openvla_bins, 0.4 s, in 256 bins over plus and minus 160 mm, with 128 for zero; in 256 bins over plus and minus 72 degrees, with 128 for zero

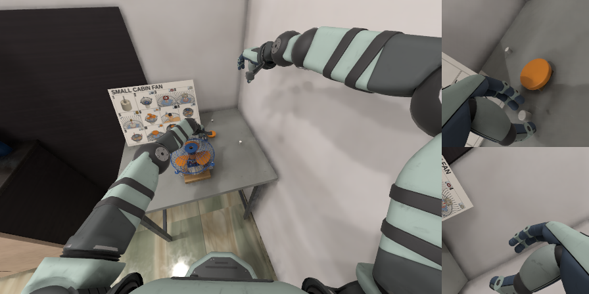R 88 -266 529, -8 24 97, -42 -89 19, 48, tips 13 8 105, 20 69 105, 5 69 105, -9 34 55. L -108 -53 850, 8 65 75, -4 76 -65, 28, tips 12 -19 104, 20 -59 106, 5 -60 105, -8 -34 56. Base. Camera 621, 0 -66 -75

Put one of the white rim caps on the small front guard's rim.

128 128 128 128 128 128 154 128 128 128 128 128 128 128 128 128 128 128 128 128 129 128 128 128 128 86 128 127 128 128 130 128 129 129 128 128 128 128 128 128 128
